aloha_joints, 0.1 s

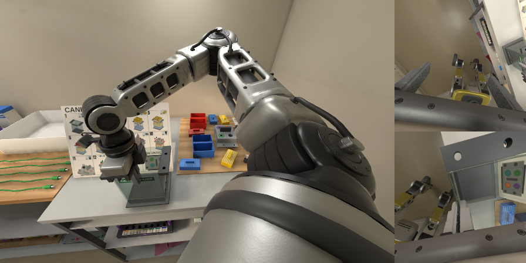R joints 113 41 -115 122 100 -73 35, 356 -141 169, -1 0 -100, 66 -75 -1, 3. L joints 148 40 -116 101 134 -98 54, 362 179 416, 0 0 -100, 0 -100 0, 110. Torso joints 469. Base. Head -54 38. Camera 91 -70 504, 46 -64 -61, -81 -59 0
[2.590, 0.699, -2.019, 1.764, 2.345, -1.706, 0.942, 1.00, 1.973, 0.722, -2.003, 2.136, 1.752, -1.281, 0.606, 0.03, 0.469, 0.000, 0.000, 0.000, -0.943, 0.662]

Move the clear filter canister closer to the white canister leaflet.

[2.592, 0.700, -2.018, 1.765, 2.346, -1.707, 0.943, 1.00, 1.983, 0.716, -2.002, 2.141, 1.749, -1.291, 0.617, 0.00, 0.469, 0.000, 0.000, 0.000, -0.942, 0.662]
